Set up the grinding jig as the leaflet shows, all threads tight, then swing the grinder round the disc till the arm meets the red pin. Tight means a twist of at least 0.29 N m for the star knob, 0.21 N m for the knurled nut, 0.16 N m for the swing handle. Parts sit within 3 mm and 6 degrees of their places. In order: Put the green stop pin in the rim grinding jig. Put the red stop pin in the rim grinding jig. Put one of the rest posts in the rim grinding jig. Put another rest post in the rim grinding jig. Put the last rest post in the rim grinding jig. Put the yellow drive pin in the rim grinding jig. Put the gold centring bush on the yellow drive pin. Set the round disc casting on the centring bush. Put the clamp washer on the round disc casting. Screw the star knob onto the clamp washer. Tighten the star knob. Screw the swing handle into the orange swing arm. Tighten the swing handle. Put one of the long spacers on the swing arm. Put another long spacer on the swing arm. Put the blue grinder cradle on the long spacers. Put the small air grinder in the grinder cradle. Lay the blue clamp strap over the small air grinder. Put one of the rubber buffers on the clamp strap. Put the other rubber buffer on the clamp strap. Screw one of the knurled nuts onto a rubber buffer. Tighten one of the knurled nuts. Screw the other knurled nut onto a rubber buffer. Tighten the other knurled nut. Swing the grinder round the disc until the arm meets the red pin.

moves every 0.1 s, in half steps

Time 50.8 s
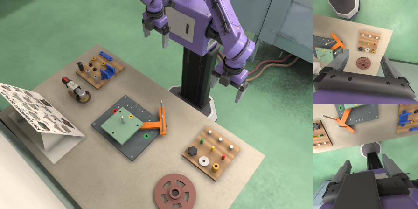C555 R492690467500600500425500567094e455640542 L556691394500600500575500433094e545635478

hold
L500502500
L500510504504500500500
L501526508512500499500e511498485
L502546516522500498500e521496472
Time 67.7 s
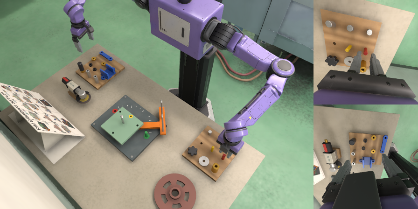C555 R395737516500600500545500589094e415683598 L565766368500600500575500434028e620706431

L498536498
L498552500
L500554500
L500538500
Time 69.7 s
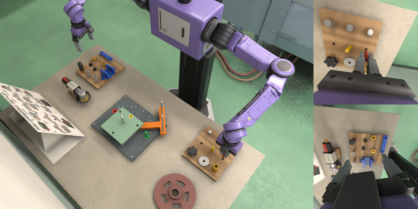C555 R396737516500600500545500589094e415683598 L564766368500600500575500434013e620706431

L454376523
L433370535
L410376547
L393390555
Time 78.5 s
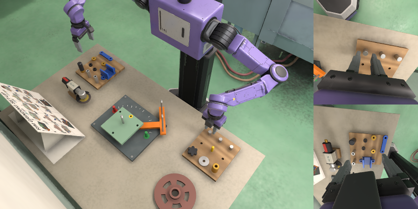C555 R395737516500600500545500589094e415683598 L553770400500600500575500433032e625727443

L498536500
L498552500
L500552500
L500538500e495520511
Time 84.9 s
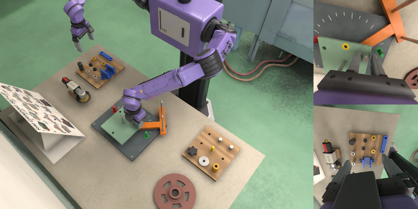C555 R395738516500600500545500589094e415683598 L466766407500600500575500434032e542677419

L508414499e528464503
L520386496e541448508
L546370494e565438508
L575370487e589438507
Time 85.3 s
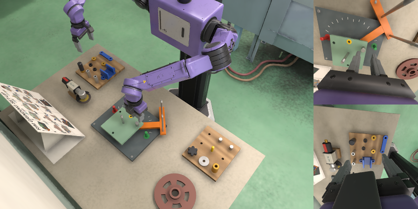C555 R395738516500600500545500589094e415682598 L469750407500600500575500434032e548669420

L609390481e619450502
L634414477e637468503
L652444475e651490503
L662468472e657510507
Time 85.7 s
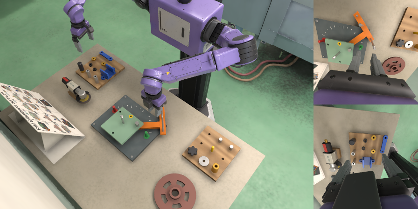C555 R395738516500600500545500589094e415683598 L492733403499600500575501434032e570663420

L664492472e658534509
L666510472e656558513
L664526472e651584519
L662538474e645620524
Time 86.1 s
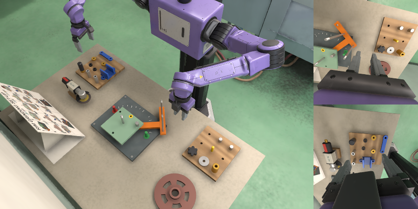C555 R395738516500600500545500589094e415682598 L520735398499600500575501434032e597671422

L656552477e633666529
L652564477
L648578476e590694560
L642590476e570676578
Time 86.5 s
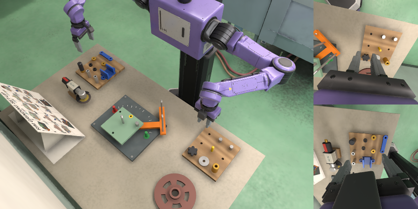C555 R396737516500600500545500589094e415682598 L545745393498600500574502433032e618701429

L629604479
L613612483
L581606488
L552592495e507568550
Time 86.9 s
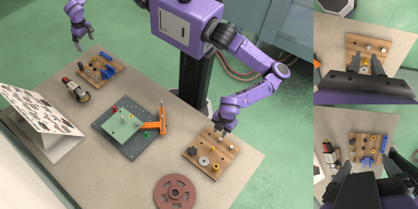C555 R396737516500600500545500589094e415683598 L561760391499600500575501433032e625724442

L526566497e499546530
L510542499
L504520500
hold
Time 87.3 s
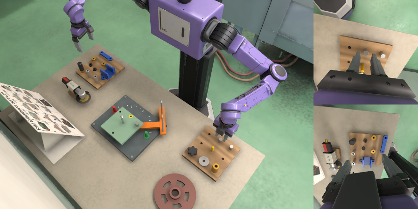C555 R395737516500600500545500589094e415682598 L564769390500600500575500433032e625730446

hold
hold
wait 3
L498518500
L498536498
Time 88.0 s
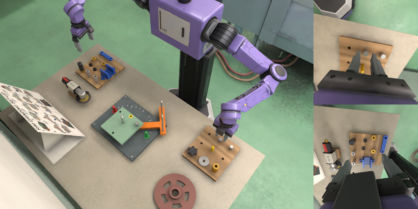C555 R395737516500600500545500589094e415682598 L564771390500600500575500433032e625730446

L498554498
L500554498e491530513
L500538500
hold
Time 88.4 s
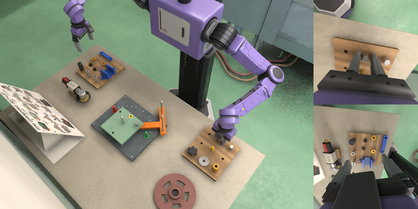C555 R395737516500600500545500589094e415682598 L564779390500600501575500433032e624734448

L500504502
hold
hold
L500500500500500500468
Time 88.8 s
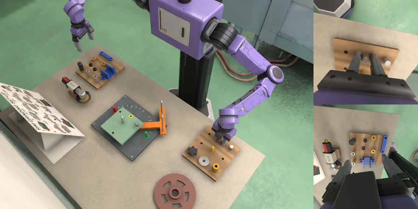C555 R395737516500600500545500589094e415682598 L564779390500600500575500433032e624735448

hold
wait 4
L500498500
L500486500
L500472500
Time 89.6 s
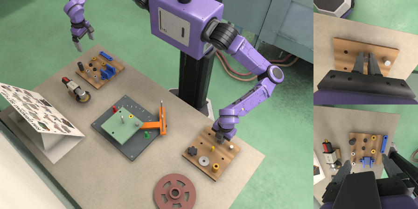C555 R395737516500600500545500589094e415682598 L564779390500600500575500433017e624734448

L498454500
L492438501e506468479
L472414501e502448462
L450394503e494422440
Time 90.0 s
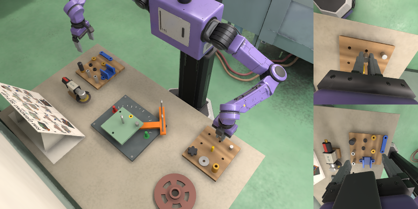C555 R396737516500600500545500589094e415683598 L564771390500600500575500433017e625729445

L418384504
L392386506
L366398509
L354412508e418310418
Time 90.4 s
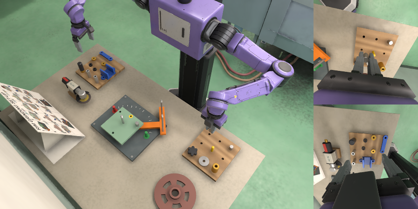C555 R396737516500600500545500589094e415683598 L547751391501600500574499433017e620706430

L344426509e391316432
L338438510e368338449
L332448510e354366462
L330458509e345396473
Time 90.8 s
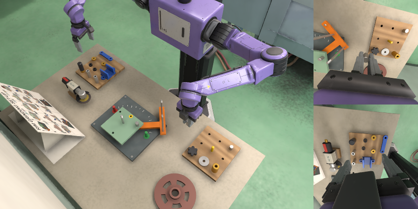C555 R396737516500600500545500589094e415682598 L521739393502600501575499434017e599677420

L328468511e339428481
L326476511e338452490
L326486511e335474496
L326494511e334494504
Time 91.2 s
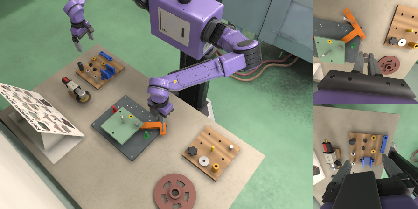C555 R395737516500600500545500589094e415683598 L492735395501600501575500434017e571666418

L328506511e333512514
L328518511e334532524
L330532509e333554534
L336548508
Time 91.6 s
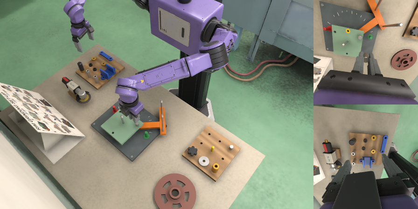C555 R395737516500600500545500589094e415683598 L464737397501600501575500434017e542670422

L354570506
L374586506
L410594503
L442590502
